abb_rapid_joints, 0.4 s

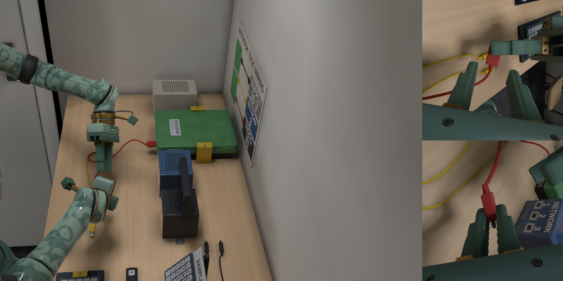R joints 33 32 -62 102 71 -47 -89, 410 1 98, 23 74 -63, 39 52 76, 11. L joints 36 34 -48 101 104 -83 38, 408 61 146, -7 -69 -72, -44 -62 65, 36. Torso joints 414. Base. Camera 398 -927 1064, 23 74 -64, 97 -23 8
T_ROB_R: MoveAbsJ [32.6,31.9,-61.5,102.2,71.0,-47.5,-89.3], vmax, fine, tool0;
T_ROB_R: g_MoveTo 10.8;
T_ROB_L: MoveAbsJ [36.1,33.8,-47.9,100.7,104.2,-82.5,37.7], vmax, fine, tool0;
T_ROB_L: g_MoveTo 35.8;
Set_torso [414.4];
Set_base [0.0,0.0,0.0];

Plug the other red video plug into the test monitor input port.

T_ROB_R: MoveAbsJ [32.6,32.3,-61.6,102.4,71.6,-47.0,-90.5], vmax, fine, tool0;
T_ROB_R: g_MoveTo 0.0;
T_ROB_L: MoveAbsJ [35.8,32.5,-47.5,100.4,103.2,-83.2,38.5], vmax, fine, tool0;
Set_base [-0.1,0.0,0.0];
